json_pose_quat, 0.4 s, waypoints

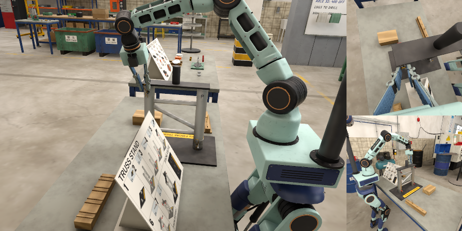R 532 -221 333, -16 -36 -92, -99 2 16, 19. Base. Camera 322 783 671, 7 -90 -42, -99 -10 4
{"arm": {"position": [0.532, -0.221, 0.333], "rotation": [0.188, 0.696, -0.689, 0.072], "gripper": 0.019}, "base": [0.000, 0.000, 0.000]}

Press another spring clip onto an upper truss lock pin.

{"arm": {"position": [0.531, -0.220, 0.334], "rotation": [0.179, 0.696, -0.691, 0.077], "gripper": 0.033}}
